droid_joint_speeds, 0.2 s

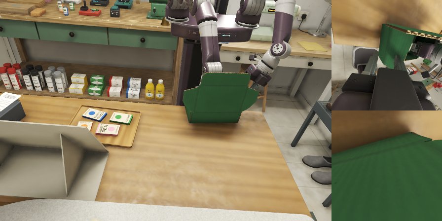R joints -15 73 5 61 3 51 10, 521 -60 837, -18 -1 -98, 5 -100 0, 60. L joints 2 34 39 75 45 38 -33, 495 108 928, 6 -44 -90, 10 -89 44, 47. Torso joints 769. Base. Camera 1343 -243 1473, -78 2 -62, -3 100 7

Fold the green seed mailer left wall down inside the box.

[0.00, 0.00, 0.00, 0.00, 0.00, 0.00, 0.00, 0.36, -0.05, 0.23, 0.18, -0.25, 0.53, 0.01, -0.45, 0.34, 0.000, 0.000, 0.000, 0.00]
